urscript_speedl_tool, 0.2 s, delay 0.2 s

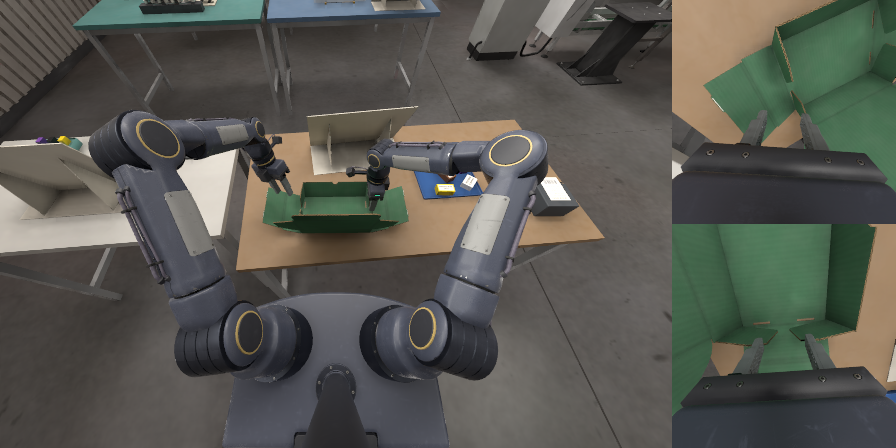R 131 682 491, 0 100 0, -1 0 100, 60. L -185 627 492, 26 95 -18, 86 -31 -41, 48. Base. Head 0 60. Camera 775, 0 87 50, 100 0 0

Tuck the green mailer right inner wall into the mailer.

speedl(in_tool([0.000, 0.000, 0.000, 0.00, 0.00, 0.00]), a=5) # right
rq_move(116) # right
speedl(in_tool([-0.036, -0.211, -0.041, -0.14, -0.08, -0.85]), a=5) # left
rq_move(181) # left
set_base([0.000, 0.000, 0.00])
set_head([0.00, 0.00])
